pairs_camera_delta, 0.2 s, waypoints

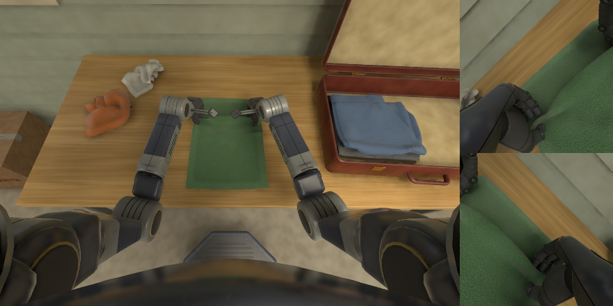R 88 -128 829, 0 45 89, -15 -88 45, 25, tips 15 28 123, 21 67 125, 4 69 125, -12 69 122, -28 72 109. L -120 -130 830, 1 45 89, -15 88 -44, 16, tips 16 -36 121, 21 -66 124, 4 -69 124, -13 -68 122, -27 -70 109. Base. Head 0 63. Camera 1496, 0 -45 -89

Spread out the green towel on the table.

R: position x=+0 y=+2 z=+2 rotation rx=-0.5 ry=-0.4 rz=-0.8 grip=+13 thumb thumb_x=+0 thumb_y=-8 thumb_z=+2 index index_x=+0 index_y=+4 index_z=+1 middle middle_x=+0 middle_y=+3 middle_z=+1 ring ring_x=+0 ring_y=+0 ring_z=+0 little little_x=+0 little_y=+1 little_z=+0 | L: position x=-1 y=+2 z=+3 rotation rx=-0.3 ry=-0.1 rz=-0.4 grip=+1 thumb thumb_x=-1 thumb_y=+4 thumb_z=+2 index index_x=+0 index_y=+2 index_z=+0 middle middle_x=+0 middle_y=+1 middle_z=+0 ring ring_x=+0 ring_y=+5 ring_z=+0 little little_x=+0 little_y=+5 little_z=+0 | base forward=+0 left=+0 turn_left=+0.0
